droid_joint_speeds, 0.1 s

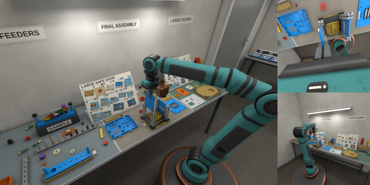R joints -12 -19 109 0 89 -154, 451 83 254, 0 0 -100, -24 -97 0, 4. Base. Camera 13 672 771, 56 -61 -56, -73 -68 1

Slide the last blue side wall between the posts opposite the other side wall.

[0.00, -0.01, 0.18, 0.00, -0.17, 0.00, 1.00, 0.000, 0.000, 0.00]
